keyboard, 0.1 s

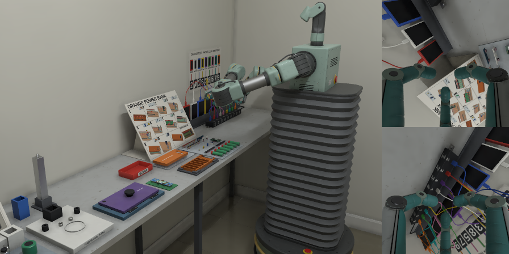R 258 504 2246, -57 74 36, -62 -67 40, 30, tips 0 -23 133, 20 12 133, -20 12 133. L 108 466 2047, -56 74 37, 62 67 -40, 36, tips 0 26 133, 23 -13 133, -23 -13 133. Base. Camera 679, 0 29 96, 100 0 0

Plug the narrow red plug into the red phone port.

R> x1 L> d1 x1
